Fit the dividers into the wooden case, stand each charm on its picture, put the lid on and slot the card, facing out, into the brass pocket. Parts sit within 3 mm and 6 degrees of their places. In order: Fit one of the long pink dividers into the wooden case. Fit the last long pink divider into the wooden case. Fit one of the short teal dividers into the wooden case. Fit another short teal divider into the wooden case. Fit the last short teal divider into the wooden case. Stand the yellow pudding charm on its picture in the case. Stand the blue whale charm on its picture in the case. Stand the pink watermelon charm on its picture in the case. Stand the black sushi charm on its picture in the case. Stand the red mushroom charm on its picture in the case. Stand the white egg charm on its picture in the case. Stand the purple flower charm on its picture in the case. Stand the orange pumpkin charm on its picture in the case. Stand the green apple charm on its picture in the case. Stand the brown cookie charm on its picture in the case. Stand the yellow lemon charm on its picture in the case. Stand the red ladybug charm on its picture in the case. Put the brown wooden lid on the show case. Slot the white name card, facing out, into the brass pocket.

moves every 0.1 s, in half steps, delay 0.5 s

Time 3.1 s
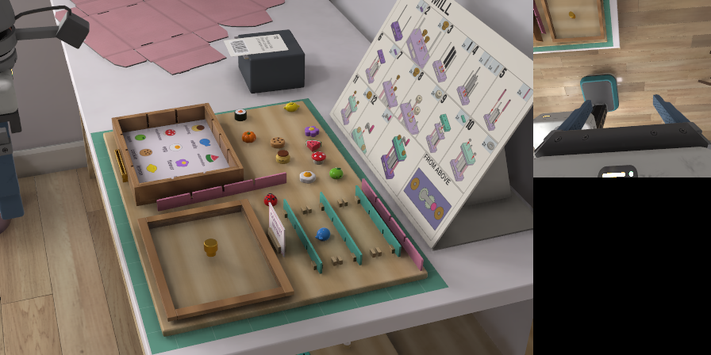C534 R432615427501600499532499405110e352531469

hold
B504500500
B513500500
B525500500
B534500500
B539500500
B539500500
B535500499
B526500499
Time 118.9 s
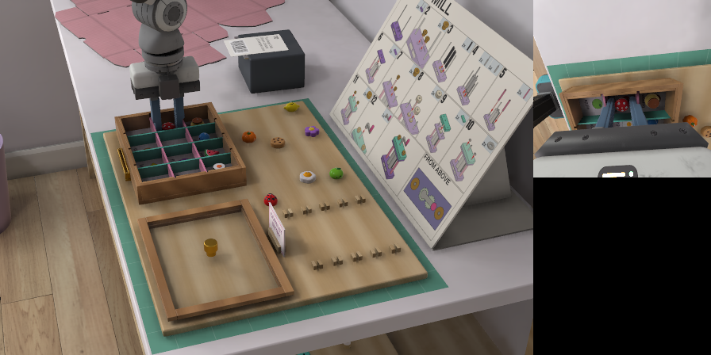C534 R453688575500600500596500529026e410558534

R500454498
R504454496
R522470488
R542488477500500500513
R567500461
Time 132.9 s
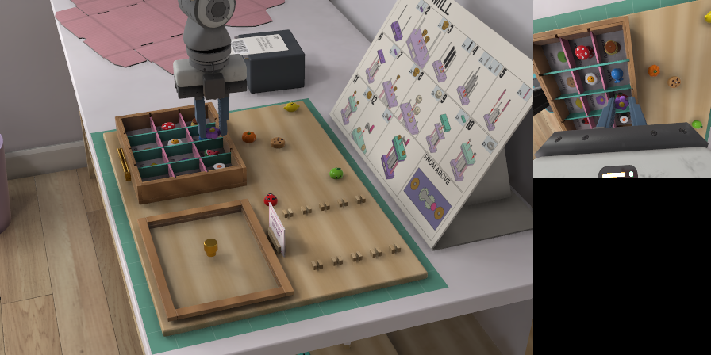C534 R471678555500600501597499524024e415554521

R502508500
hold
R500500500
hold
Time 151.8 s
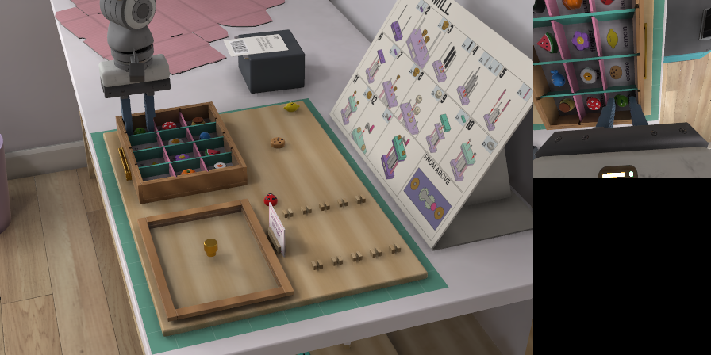C534 R441684572500600500404500471026e403551532

R620500488500424500500
R624500488500422500500
R622500488502420500500
R620502488502420500500
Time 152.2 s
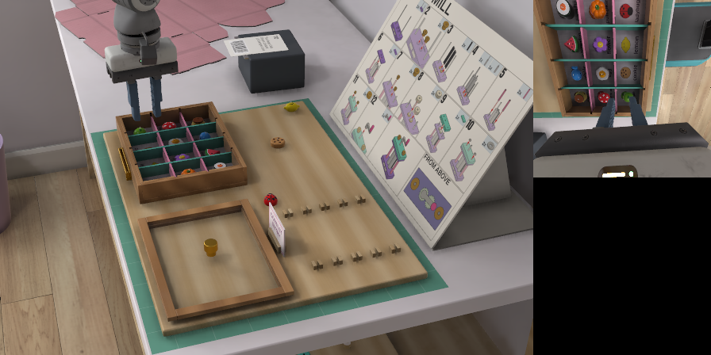C534 R446678571500600500409500459026e403550529

R614502489500426500500
R604504491500434498500
R574514493500452498500
R542524495500472500500
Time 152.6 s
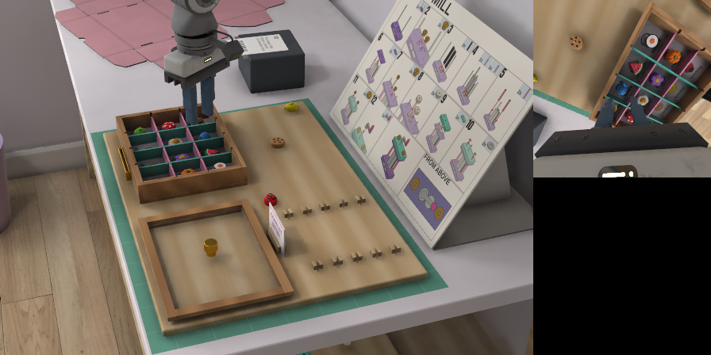C534 R471678569500600500443500418033e416558528

R516522498500486500500
R504512500
R500504500
hold
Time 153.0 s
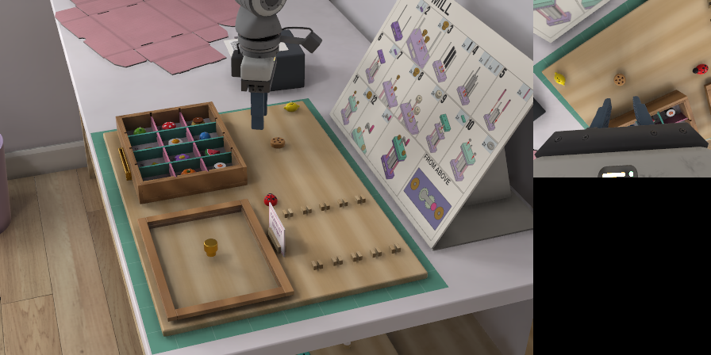C534 R496679567500600500494500400039e429570527

R498502500
hold
hold
hold
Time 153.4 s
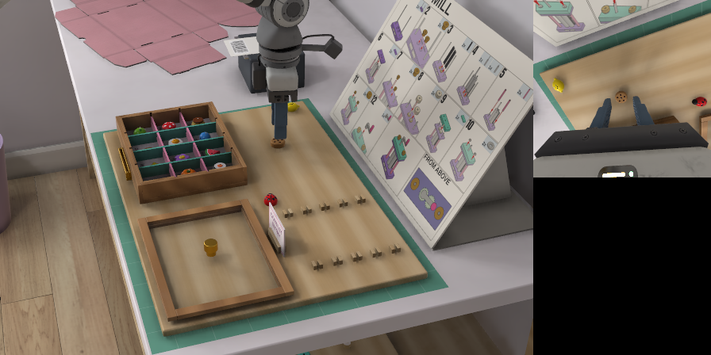C534 R502683566499600500508500400039e433576527

R498504502
R496512504
R496524502
R498532500
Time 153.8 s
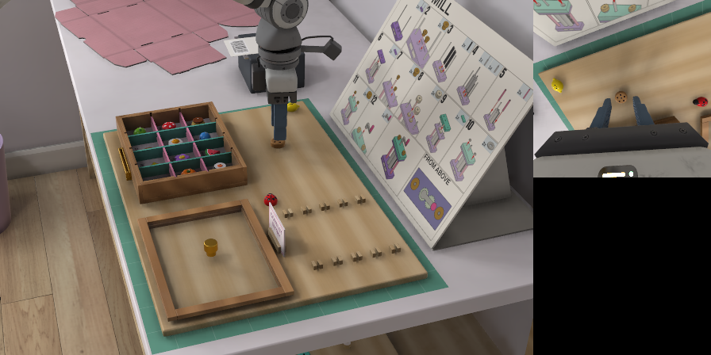C534 R502683566500600500508500400039e433576527

R500526500
R500512500
hold
hold
R500500500500500500482
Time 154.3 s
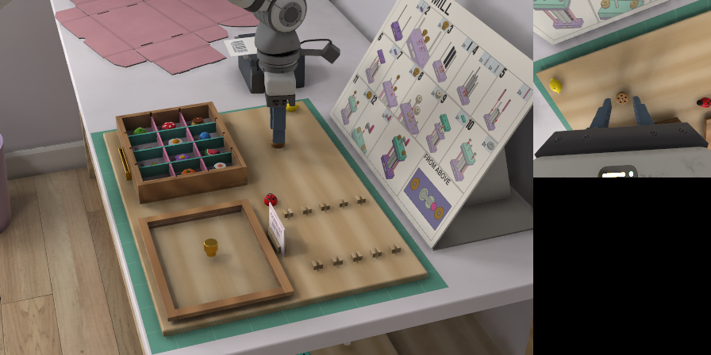C534 R501685567500600500508500400039e434577528

hold
R500502500
hold
hold
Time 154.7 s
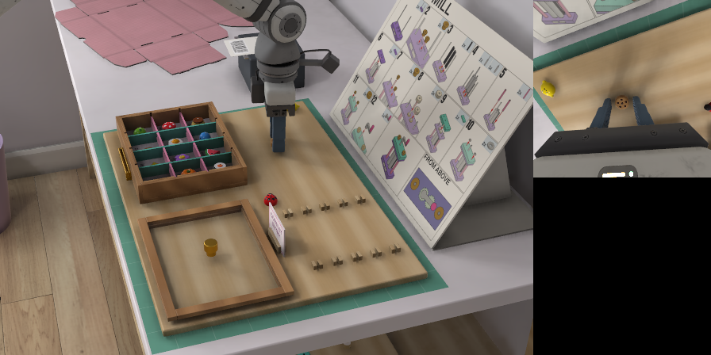C534 R501689567500600500508500400039e435579529

hold
hold
hold
R498484500
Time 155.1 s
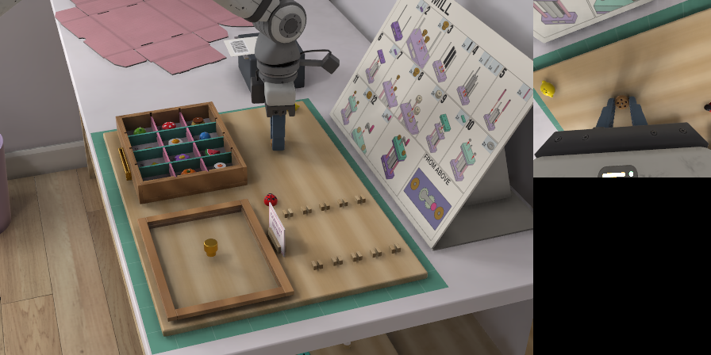C534 R501690567500600500508500400025e435579529

R494466500
R476446498500498500500
R452438493500494500500
R422454489500492500500
R400480487500488500500
R390496487500486500500
R386498487500486502500
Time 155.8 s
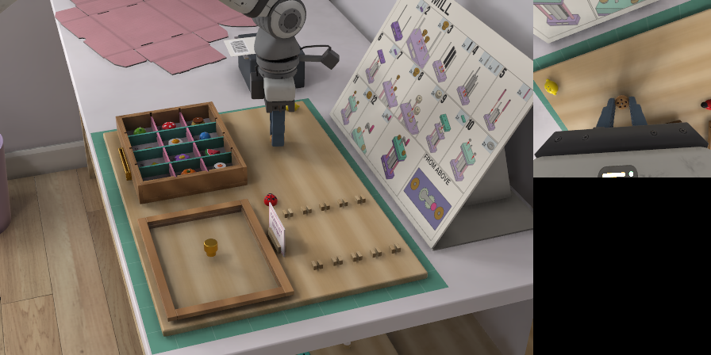C534 R501686567500600500508500400025e433577528

R386498485500488502500
R386500485500488500500
R392500487500488500500
R404500487500488502500
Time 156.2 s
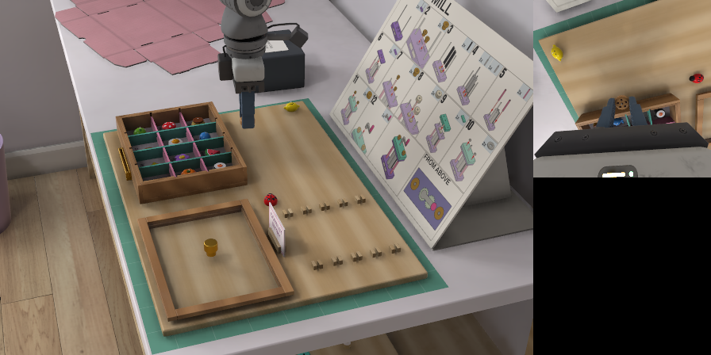C534 R485677565500600500514500401025e423563525

R432502491500492502500
R460506495500496502500
R484508498
R496510500
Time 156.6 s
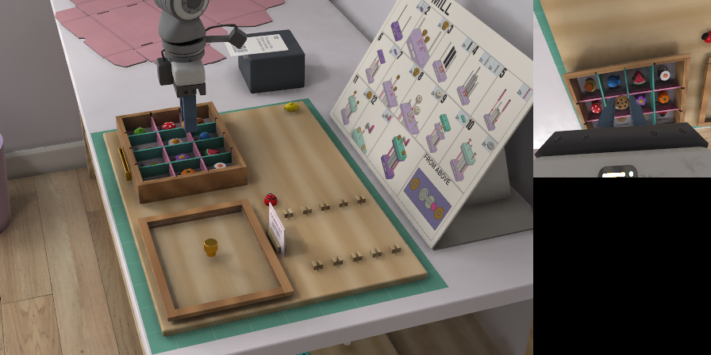C534 R461677561501600500523500403025e410551523

R500508500
R500506500
R500504500
hold
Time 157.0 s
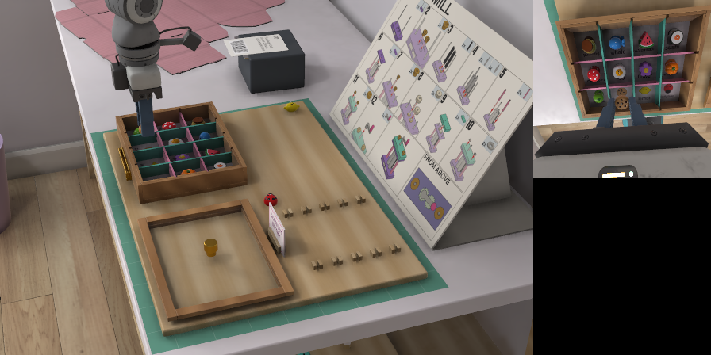C534 R445678559500600500529500404025e402546522

hold
hold
R500502500
R500508500
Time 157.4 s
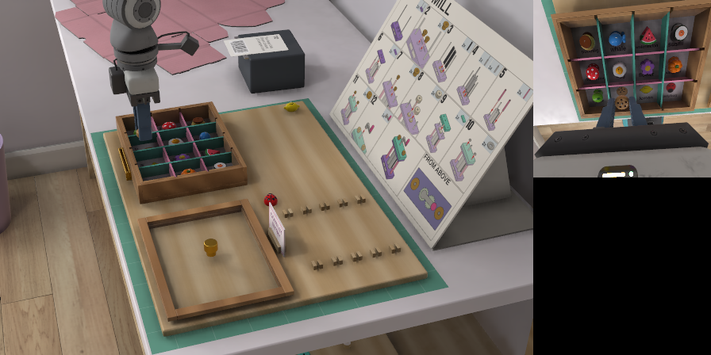C534 R445680559500600500530500404025e403547523

R500510500
R500512500
R500510500
R500510500
R500510500
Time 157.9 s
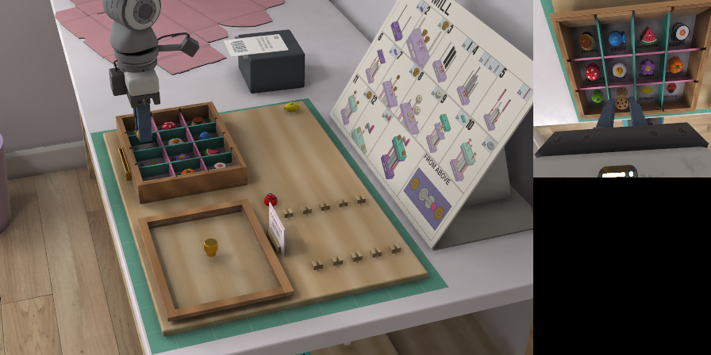C534 R445680559500600500530500404025e403547523

R500512500
R500512500
R500512498
R500510498
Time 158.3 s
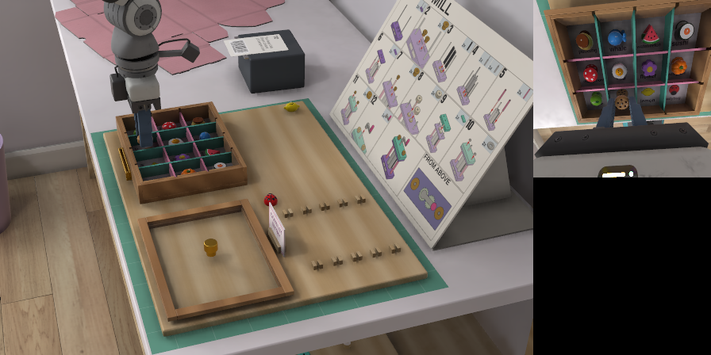C534 R445683559500600500530500404025e404548525

R500510500
R500508500
R500506500
R500504500
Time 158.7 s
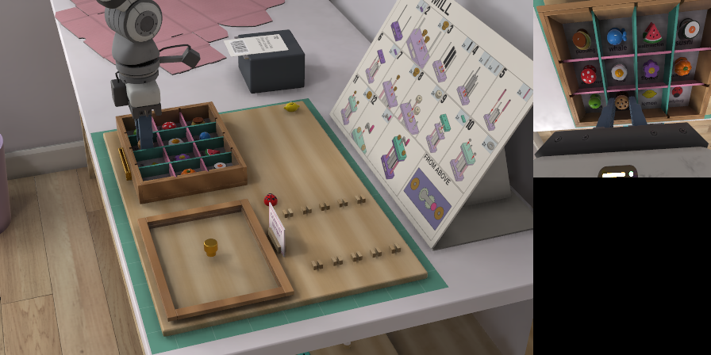C534 R445686559500600500530500404025e406550526

hold
hold
R500500500
hold
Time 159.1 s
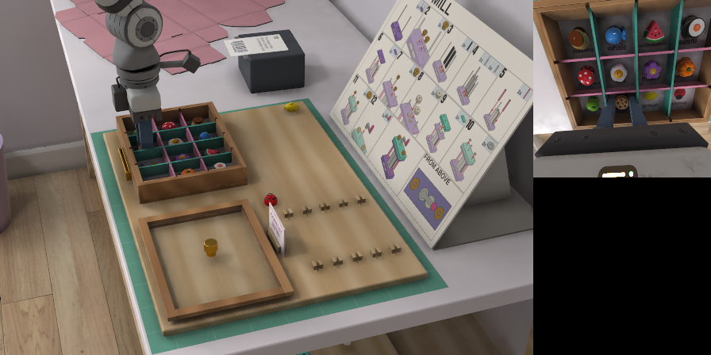C534 R445688559500600500530500404025e407551527

hold
hold
R500500500500500500510
R500500500500500500503
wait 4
R500484500
